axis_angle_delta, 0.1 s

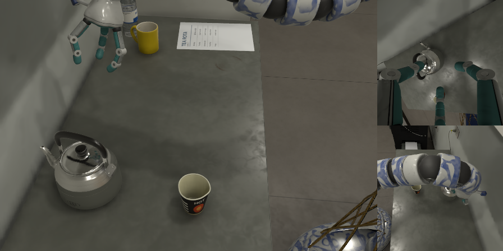R 823 -275 1028, 31 22 -93, -85 -37 -37, 69, tips 0 -44 147, 36 21 147, -36 21 147. Camera 689 497 1529, -8 -72 -69, -99 11 0

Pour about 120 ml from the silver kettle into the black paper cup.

position: -0.6 0.8 -1.4; rotation: 0.63 -0.47 0.61 11.8; gripper: 4.4; thumb: 0.0 0.6 -0.1; index: -1.1 -0.6 -0.3; middle: 1.1 -0.6 -0.3
